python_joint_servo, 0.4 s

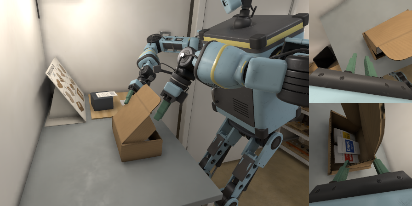R joints 112 61 -118 123 22 -21 5, 499 -167 926, 58 59 -56, 72 -5 69, 65. L joints 118 37 -95 120 68 -78 41, 496 110 1006, 44 -10 -89, -65 -72 -24, 24. Torso joints 446. Base. Camera 770 657 1301, -39 -84 -38, -91 40 5
right.servo_j([1.962, 1.071, -2.056, 2.150, 0.392, -0.358, 0.081])
right.gripper.move(0.065)
left.servo_j([2.055, 0.654, -1.654, 2.089, 1.187, -1.355, 0.708])
left.gripper.move(0.024)
torso.move(0.446)
base.move(0.000, 0.000, 0.000)

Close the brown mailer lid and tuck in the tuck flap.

right.servo_j([1.970, 1.068, -2.065, 2.148, 0.403, -0.358, 0.075])
right.gripper.move(0.055)
left.servo_j([2.161, 0.467, -1.592, 1.833, 1.440, -1.439, 0.177])
left.gripper.move(0.076)
